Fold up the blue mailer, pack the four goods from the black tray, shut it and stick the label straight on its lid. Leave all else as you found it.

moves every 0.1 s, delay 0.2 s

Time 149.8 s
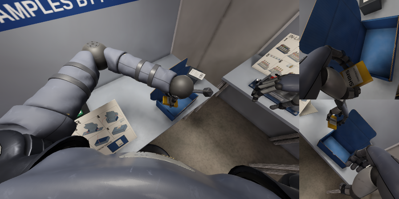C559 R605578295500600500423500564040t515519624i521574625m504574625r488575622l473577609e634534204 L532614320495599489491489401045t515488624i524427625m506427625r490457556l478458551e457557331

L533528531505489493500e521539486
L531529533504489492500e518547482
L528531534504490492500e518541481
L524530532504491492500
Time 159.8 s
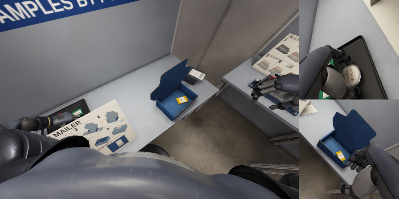C559 R605578295500600500423500564040t515519624i521574625m504574625r488575622l473577609e634534204 L379662303500600500429500429050t515489624i524424626m506422626r490460566l478461560e364552240

Lt501486499i499504499m500506499r500500497
Li499505499l501499497
Li500507499m500507498r500500497
L500497500r500500497l501500498
L500482501l500500498
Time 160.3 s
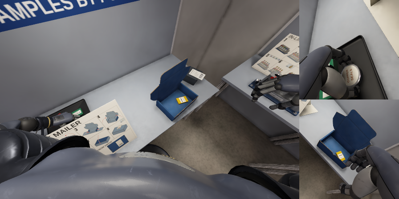C559 R605578295500600500423500564040t515519624i521574625m504574625r488575622l473577609e634534204 L379662303500600500429500429047t516486624i524423625m506423625r490460563l479460557e364552240

L503466502r500500497l500500498
L517463509498502499500
L532468518496503498500i499505499m500506499r500499497l500499498
L542475524495503498500
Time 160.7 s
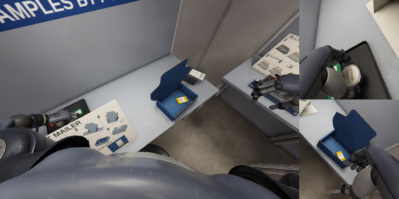C559 R605578295500600500423500564040t515519624i521574625m504574625r488575622l473577609e634534205 L382651305501600499428499430047t516486624i524424625m506424625r490460559l479460554e365545238

L544480526495503498500
L545481525495502498500r500499498l500499498
L546480523495502499500
L547479522496501500500
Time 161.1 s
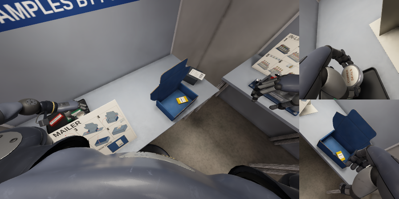C559 R605578295500600500423500564040t515519624i521574625m504574625r488575622l473577609e634534204 L398642313503600492425497434047t516486624i524424625m506423625r490459558l478459553e364541244

L547479522496501500500r500498499
L547479520495500500500
L547479519495500501500
L547478517496500503500
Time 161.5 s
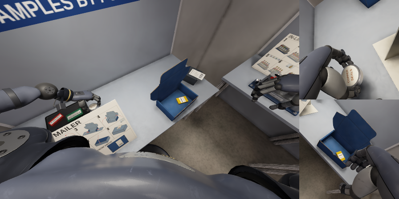C559 R605578295500600500423500564040t515519624i521574625m504574625r488575622l473577609e634534204 L419633322502599485424492436047t516486624i524424625m506423625r490458556l478458551e364543256

L548476515496499504500
L548476512496499504500
L549477510496499504500
L550477507496498504500
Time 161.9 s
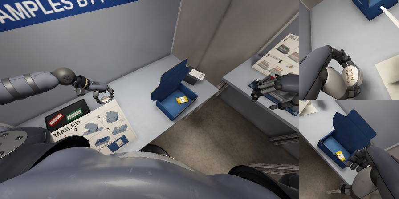C559 R605578295500600500423500564040t515519624i521574625m504574625r488575622l473577609e634534204 L439624329497598479425484436047t516486624i524424625m506423625r490457556l478458551e366551269

L551477504497498505500
L551479499498498505500
L551481494499497505500e533507548
L551484489500496504500e536504545
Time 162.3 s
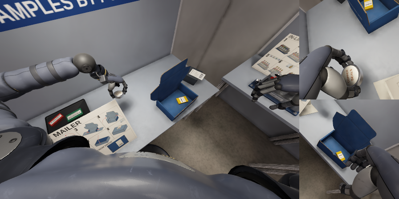C559 R605578295500600500423500564040t515519624i521574625m504574625r488575622l473577609e634534204 L461614331491596474427475436047t516486624i524424625m506423625r490457556l478458551e375560289

L551486485501496503500e540505542
L550489481503496502500e545504539
L550493478504496502500e549504537
L550498478505494501500e554504534
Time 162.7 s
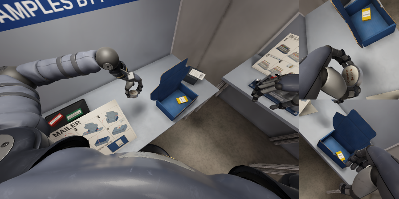C559 R605578295500600500423500564040t515519624i521574625m504574625r488575622l473577609e634534204 L486606325486596475433472431047t516486624i524424625m506423625r490457556l478458551e396563313

L550502480506493501500e559507530
L551507484507493500500e563510524
L552511489507492499500e564510518
L550516497507490499500
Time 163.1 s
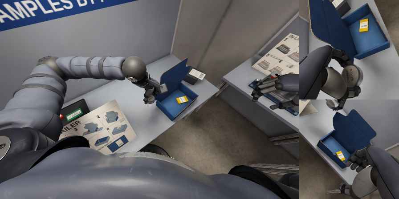C559 R605578295500600500423500564040t515519624i521574625m504574625r488575622l473577609e634534204 L508607317487597482441478423047t516486624i524424625m506423625r490457556l478458551e421566326

L548519506507489499500
L546522514506489498500
L543523521505489498500
L539524526505489498500
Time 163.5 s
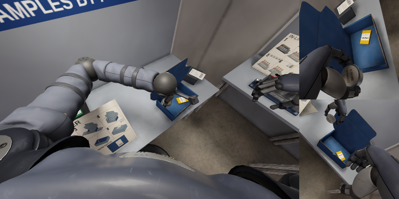C559 R605577295500600500423500564040t515519624i521574625m504574625r488575622l473577609e634534204 L527614318490599489452486414047t516486624i524424625m506423625r490457556l478458551e441569329

L537525529505489497500e533508494
L535526531504490497500
L533526533503489497500
L532527535503489497500
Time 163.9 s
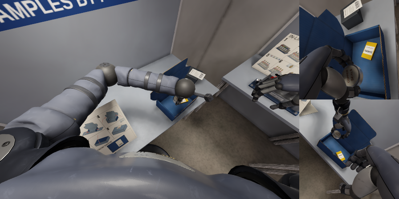C559 R605578295500600500423500564040t515519624i521574625m504574625r488575622l473577609e634534204 L545625329494600495466493406047t516486624i524424625m506423625r490457556l478458551e458574327

L530529535503489497500
L526532532503488497500
L520536527503488497500e532511482
L511541517502493498500e522514483
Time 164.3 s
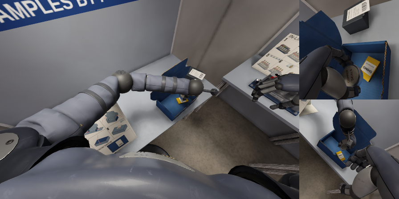C559 R605578295500600500423500564040t515519624i521574625m504574625r488575622l473577609e634534204 L559637343498600498482498402047t516486624i524424625m506423625r490457556l478458551e472579321

L503541507e510524482
L498536502
L497527501
L498514501
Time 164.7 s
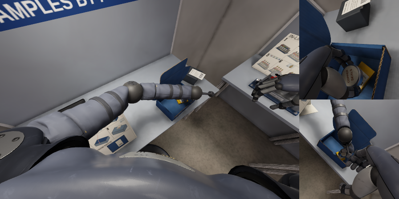C559 R605578295500600500423500564040t515519624i521574625m504574625r488575622l473577609e634534204 L564654349500600500491500400047t516486624i524424625m506424625r490457556l478458551e482586313

L499505500
hold
L499500500500499500500
hold
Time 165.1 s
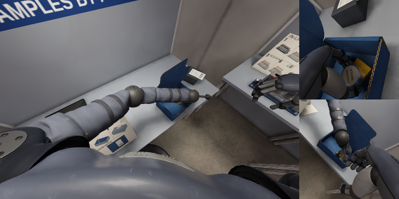C559 R605578295500600500423500564040t515519624i521574625m504574625r488575622l473577609e634534204 L563659349500600500491500400047t516486624i524424625m506423625r490457556l478458551e483590310

Lt500490499i499504500m500505499
Lt500497500i500501500m500502500
Lt500501500i500499500m500499500
Lt500502500i500498500m500498500
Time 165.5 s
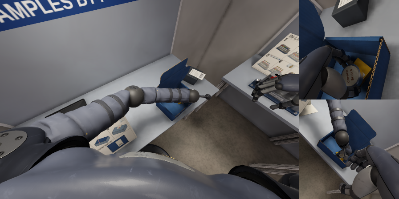C559 R605578295500600500423500564040t515519624i521574625m504574625r488575622l473577609e634534204 L563659349500600500492500400048t516487624i524424625m506423625r490457556l478458551e484590310

Lt500503500i500497500m500497500
Lt500504500i500496500m500496500
Lt500511500i500488500m500488500r500502504l500501504
Li500487500m500487500l500501503
Lr500502507l501502506
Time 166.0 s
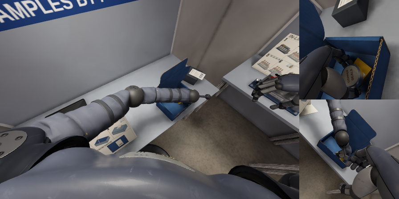C559 R605578295500600500423500564040t515519624i521574625m504574625r488575622l473577609e634534204 L563659349500600500492500400055t516490625i524420625m507420625r490457556l478458551e484590310

Lr500500504l501501503
Lr500500502l500500503
L500499500r500500502l500500502
L500498500
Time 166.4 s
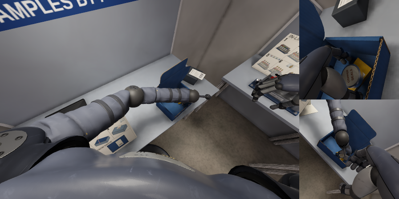C559 R605578295500600500423500564040t515519624i521574625m504574625r488575622l473577609e634534204 L563659349500600500492500400077t516499625i524408625m507407625r490459562l479461556e483590310

L500495500r500500502
L499490500r500500502l501500501
L499477500
L499463499500501500500r500501501
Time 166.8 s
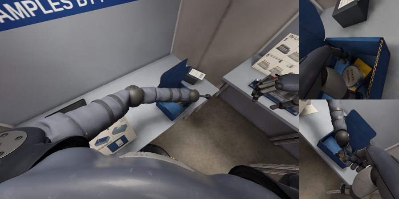C559 R605578295500600500423500564040t515519624i521574625m504574625r488575622l473577609e634534204 L563657349500600500492500400077t516500624i524408625m507407625r490459564l478461558e483589311

L496454495502505501500
L491451491503509501500t499499500e480481520
L484454483504512502500e474480521
L478457477505513503500e471482519
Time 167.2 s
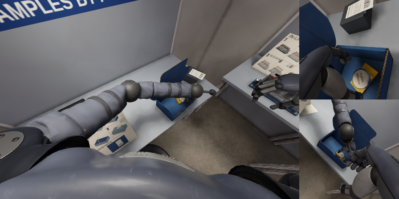C559 R605578295500600500423500564040t515519624i521574625m504574625r488575622l473577609e634534204 L562644348500600502489502401077t516500624i524408625m507407625r490460566l479461559e479585315

L474460474505514503500e470484516
L472462473504514504500e471483514
L469464473502513504500e472482512
L468465474502512504500e472481511
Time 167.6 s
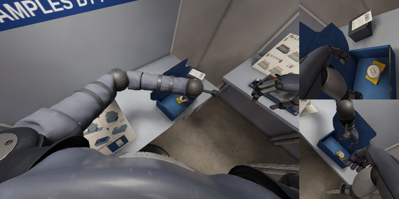C559 R605578295500600500423500564040t515519624i521574625m504574625r488575622l473577609e634534204 L554624340498600509470508405077t515499624i524408625m507407625r490460566l479461559e467577324

L466466476501511504500
L463467478500509505500
L460470481498508505500
L457473485496506504500
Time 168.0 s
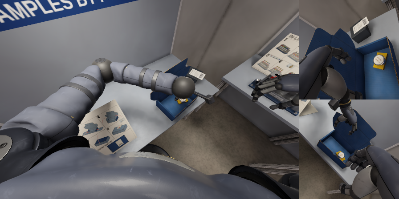C559 R605578295500600500423500564040t515519624i521574625m504574625r488575622l473577609e634534204 L540609329495599514452510413077t515499624i524408625m507407625r490460566l479461559e454569329

L453477492493503504500e460486500
L450483499491499504500e454489497
L448491507489495504500e450495492
L448498513487491503500e449499487
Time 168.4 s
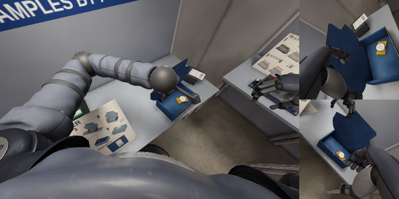C559 R605578295500600500423500564040t515519624i521574625m504574625r488575622l473577609e634534204 L518596323489599508445501417077t515499624i524408625m507407625r490460566l479461559e433562330

L449505518487488503500e448499484
L450510520489487503500e453500481
L451514520491486503500e456505478
L451516519492485503500e462503477
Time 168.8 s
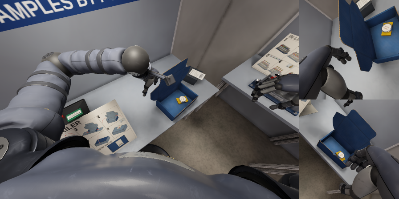C559 R605578295500600500423500564040t515519624i521574625m504574625r488575622l473577609e634534204 L498595327486599491455486412077t515499624i524408625m507407625r490460566l479461559e417562325

L451519516494484503500
L451521514497484503500
L451522511499485502500
L451522507501485501500
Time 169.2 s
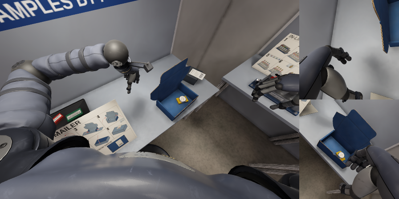C559 R605577295500600500423500564040t515519624i521574625m504574625r488575622l473577609e634534204 L474603335486596475479473406077t515499624i524408625m507407625r490460566l479461559e395564312

L451522503503485501500
L451522500503486501500
L451522498504487501500
L451522496505487501500
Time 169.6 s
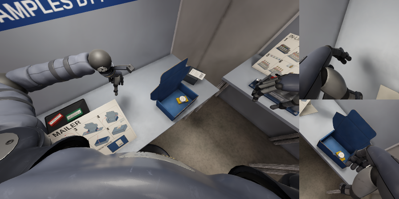C559 R605577295500600500423500564040t515519624i521574625m504574625r488575622l473577609e634534204 L455612338490596474499473404077t515499624i524408625m507407625r490460566l479461559e383564300

L450521493505487500500
L450521491504488500500
L451520490505489500500
L451519489505489500500
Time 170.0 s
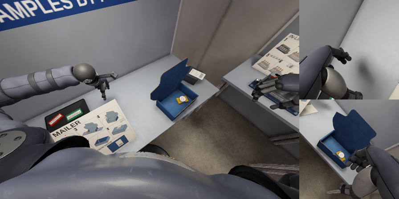C559 R605577295500600500423500564040t515519624i521574625m504574625r488575622l473577609e634534204 L434621336494597478519480404077t515499624i524408625m507407625r490460566l479461559e371559282

L451519487505490500500
L451519486505490501500
L451519485505490501500
L451519485505490500500
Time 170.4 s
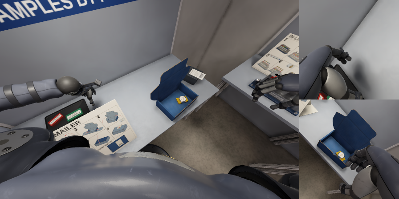C559 R605577295500600500423500564040t515519624i521574625m504574625r488575622l473577609e634534204 L410631331497599485536487407077t515499624i524408625m507407625r490460566l479461559e365547263

L451519485505490500500e499485480
L452520484505490500500e500490484
L454521484505490500500e500493488
L457523484505490500500
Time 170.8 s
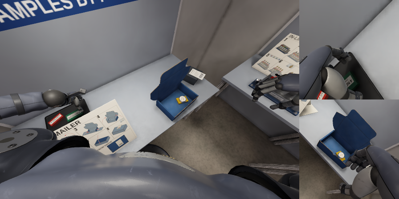C559 R605578295500600500423500564040t515519624i521574625m504574625r488575622l473577609e634534204 L391639326499600491548493412077t515499624i524408625m507407625r490460566l479461559e364541256

L469523489504492500500
L482522494503495500500
L493514498
L499505499500499500500
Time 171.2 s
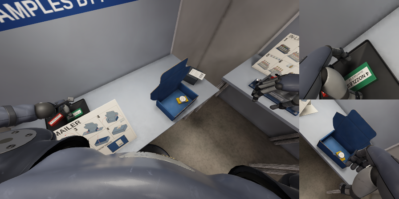C559 R605577295500600500423500564040t515519624i521574625m504574625r488575622l473577609e634534204 L372650320500600499560499420077t515499624i524408625m507407625r490460566l479461559e364541254

L501500500
hold
L500501500t500496500i500505500m500504500
L500508501m500505500
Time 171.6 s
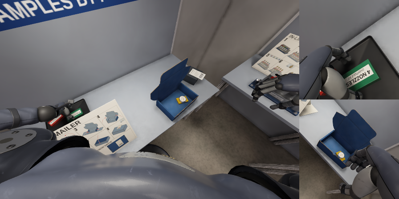C559 R605577295500600500423500564040t515519624i521574625m504574625r488575622l473577609e634534204 L371652319500600500561500421077t515499624i524408625m507407625r490460566l479461559e364541254

L499516502t500496500i500505500m500505500
L500519502500501500500t500496500i500505500m500505500
L500517500t500496500i500505500m500505500
L500512500t500496500i500505500m500505500
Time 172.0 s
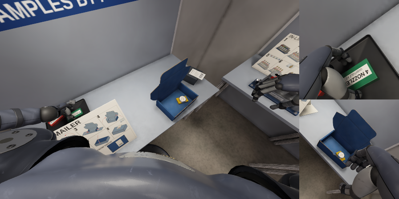C559 R605577295500600500423500564040t515519624i521574625m504574625r488575622l473577609e634534204 L371655320500600500561500421068t515496624i524412625m507412625r490460566l479461559e364544257

L500508500t500496500i500505500m500505500
L500504500t500496500i500505500m500505500
Lt500496500i500505500m500505500
Lt500496500i500501500m500505500
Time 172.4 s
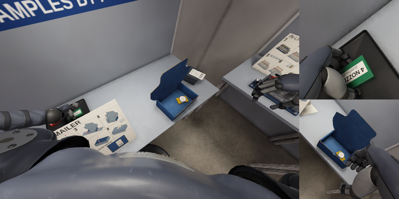C559 R605577295500600500423500564040t515519624i521574625m504574625r488575622l473577609e634534204 L371662320500600500561500421056t515490624i524419625m506418625r490460566l479461559e364547260

Lt500499500m500501500
Lt501494500i499502500m500502499r500500499
Lt501490500i499505500m500504499r500500497l500500497
Lt501488499i499506500m500505499
Li500506499r500500497
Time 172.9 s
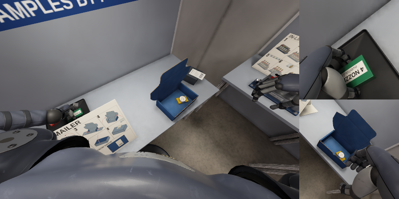C559 R605577295500600500423500564040t515519624i521574625m504574625r488575622l473577609e634534204 L371662320500600500561500421053t515489625i524421625m506421625r490460565l479461559e364547260

Lt501488499i500507499m500507499r500500497l501500498
Lt500488499l501499498
Lr500500497l500499498
hold
L500497500r500500497l500500498
L500482500501500500500
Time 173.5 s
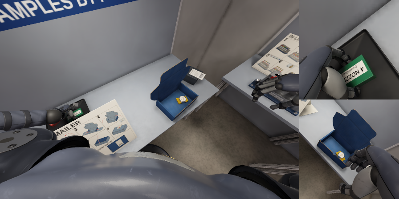C559 R605577295500600500423500564040t515519624i521574625m504574625r488575622l473577609e634534204 L371662320500600500561500421051t515488625i524422625m507422626r491460560l479460554e364547260

L503466502502499500500r499499498l500499498
L518465509505498499500
L535474517508498497500
L544482523508499497500r500498499l500499499
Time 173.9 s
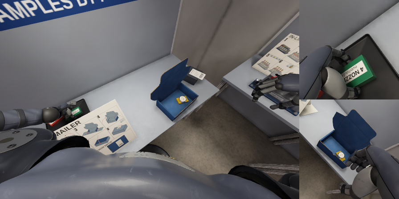C559 R605577295500600500423500564040t515519624i521574625m504574625r488575622l473577609e635534204 L373652321500600502562502421051t515488625i524422625m507422626r490460557l479459552e364542255

L546486524507500497500
L546486523505502497500
L546485521503503497500
L547483520501505497500
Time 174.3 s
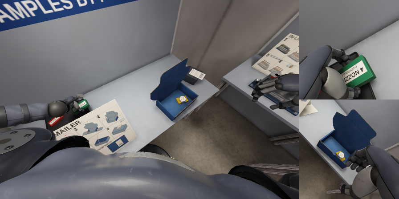C559 R605577295500600500423500564040t515519624i521574625m504574625r488575622l473577609e634534204 L392645330505599513563507422051t514488625i524422625m507422626r490458556l478458551e364547260

L547481518499507497500
L547478517497509497500
L546476514496511497500
L546474511495512497500
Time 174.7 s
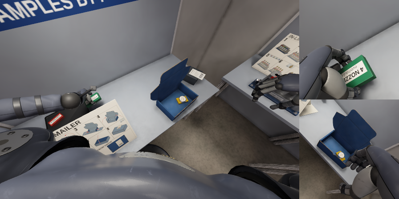C559 R605577295500600500423500564040t515519624i521574625m504574625r488575622l473577609e634534204 L410638338510599514557506418051t514488625i524422625m507422626r490458556l478458551e366552267

L546472509494513497500
L546472506493514497500e510504526
L546473503492514496500e512502528
L547473500492513496500e513504529
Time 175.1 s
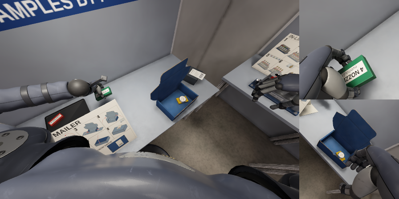C559 R605577295500600500423500564040t515519624i521574625m504574625r488575622l473577609e634534204 L430627343515599504542497409051t514488625i524422625m507422626r490458556l478458551e368556276

L547475497492513496500e516504531
L547477494492512496500e519502533
L548478491493511496500e522502534
L548480487494509497500t502488498m499506498r500499499e524503534
